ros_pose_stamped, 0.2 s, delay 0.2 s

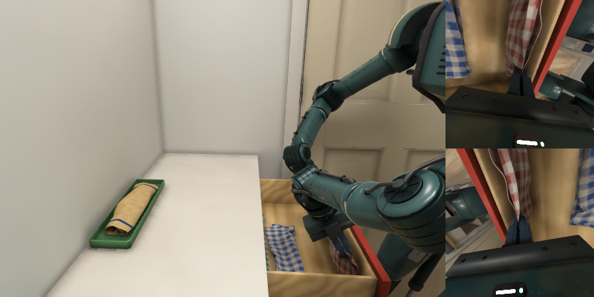R 263 -156 737, -49 -2 -87, 87 1 -49, 3. L 256 23 736, -50 -1 -87, -87 -3 50, 3. Base. Camera 481 665 1208, 11 -94 -32, -99 -11 0
right_pose: {position: {x: 0.2625, y: -0.1559, z: 0.7374}, orientation: {x: -0.677, y: -0.690, z: 0.188, w: 0.173}}
right_gripper: {position: 0.0035}
left_pose: {position: {x: 0.2559, y: 0.0227, z: 0.7359}, orientation: {x: 0.694, y: -0.672, z: -0.181, w: 0.185}}
left_gripper: {position: 0.0034}
base: {forward: 0.0000, left: 0.0000, turn_left: 0.000}

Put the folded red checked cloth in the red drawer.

right_pose: {position: {x: 0.2757, y: -0.1561, z: 0.7250}, orientation: {x: -0.677, y: -0.690, z: 0.188, w: 0.173}}
right_gripper: {position: 0.0007}
left_pose: {position: {x: 0.2689, y: 0.0234, z: 0.7228}, orientation: {x: 0.694, y: -0.672, z: -0.181, w: 0.185}}
left_gripper: {position: 0.0030}
base: {forward: 0.0001, left: 0.0000, turn_left: 0.000}
